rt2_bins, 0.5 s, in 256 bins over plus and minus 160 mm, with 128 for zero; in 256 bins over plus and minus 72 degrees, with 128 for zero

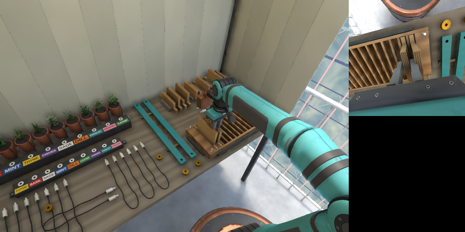R 492 -27 107, 0 0 -100, -23 97 0, 19. Base. Camera -26 397 805, 66 -27 -70, -36 -93 3

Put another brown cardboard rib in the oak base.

0 129 127 147 128 128 128 210 128 128 128
